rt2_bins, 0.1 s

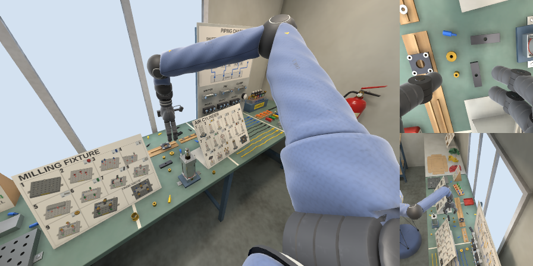R 766 -195 197, 1 0 -100, -99 12 -1, 64, tips 0 -44 176, 15 43 178, -15 42 178. Base. Camera 135 -47 634, 73 -39 -57, -47 -88 0

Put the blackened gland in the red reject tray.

0 113 126 139 128 128 121 147 128 128 128 128 128 128 128 128 128 128 128 128
